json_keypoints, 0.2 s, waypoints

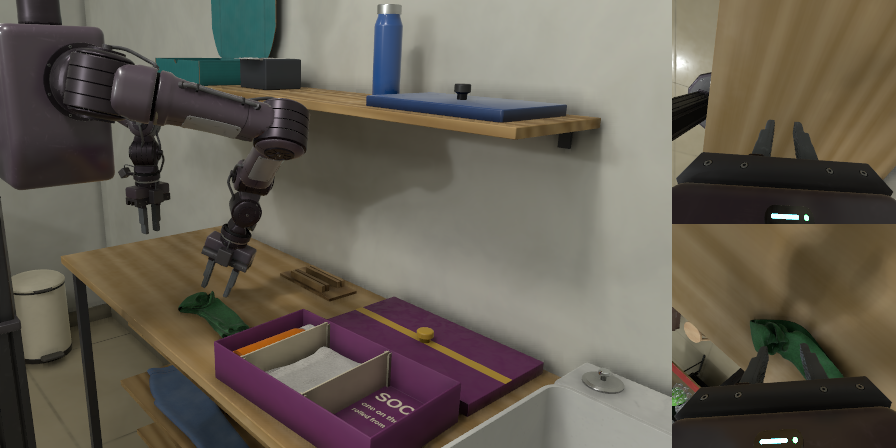R 374 -20 61, -24 27 -93, 61 -70 -36, 45. L 370 332 120, 0 0 -100, 97 24 0, 26. Base. Camera -269 -1209 607, 62 73 -28, 77 -64 2
{"right": {"points": [402.4, -52.6, 173.2, 354.2, 2.9, 72.9, 394.1, -42.8, 49.5]}, "left": {"points": [370.1, 332.3, 240.4, 392.8, 337.7, 120.4, 348.0, 326.4, 120.3]}, "base": [0.0, 0.0, 0.000]}

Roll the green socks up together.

{"right": {"points": [364.9, -10.1, 200.6, 330.9, 29.7, 87.9, 373.1, -18.5, 76.9]}, "left": {"points": [369.5, 333.2, 240.2, 392.3, 338.5, 120.3, 347.5, 327.2, 120.2]}, "base": [0.0, 0.2, 0.000]}
